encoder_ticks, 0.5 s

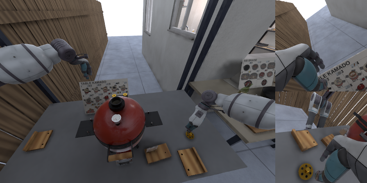R joints 95 56 -98 92 117 -80 -111, 583 -294 95, 0 1 -100, -77 64 1, 20, tips 21 30 153, 22 86 155, 9 54 93. L joints 93 76 -68 104 59 -72 52, 721 520 352, 0 0 -100, -93 -37 0, 34, tips 22 -31 153, 34 -85 154, 9 -85 154. Torso joints 494. Base. Head 12 41. Camera 189 16 729, 74 15 -66, 20 -98 0
3131,2680,938,3093,3382,1135,781,20,21,30,153,22,86,155,9,54,93,3110,2912,1280,3236,2714,1225,2644,34,22,-31,153,34,-85,154,9,-85,154,494,0,0,2048,2179,2518

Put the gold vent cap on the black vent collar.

3126,2680,937,3086,3376,1137,773,20,21,29,153,22,87,155,8,54,93,3110,2912,1280,3236,2714,1225,2644,33,22,-31,153,33,-85,154,9,-85,154,494,0,0,2048,2178,2518
